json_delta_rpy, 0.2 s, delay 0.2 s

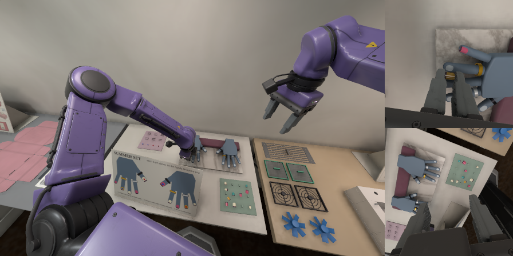R 498 -97 423, 0 0 -100, -71 -71 0, 60. L 454 195 85, 14 1 -99, 99 9 14, 14. Base. Camera 124 31 705, 63 27 -73, 40 -92 0

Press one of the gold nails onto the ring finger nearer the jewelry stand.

{"left": {"position": {"x": 0.4, "y": 0.1, "z": -3.8}, "grip": 0.10}}
